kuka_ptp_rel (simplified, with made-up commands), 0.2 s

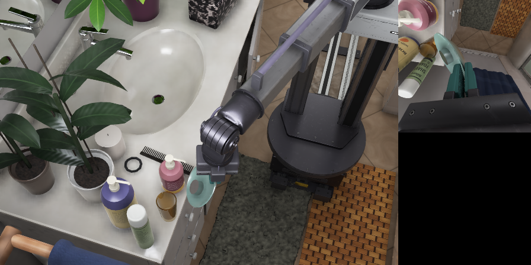R joints 20 160 160 -2 -88 140, 730 -254 228, 1 -5 -100, -35 94 -5, 6. Torso joints 721. Base. Camera 1242 -103 1257, -51 -19 -84, -31 95 -2

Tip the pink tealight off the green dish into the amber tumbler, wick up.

PTP_REL {A1 2.17, A2 14.8, A3 14.8, A4 5.64, A5 -4.89, A6 -2.06}
GRIP(0.0)
SET_torso({t1 -1.1})
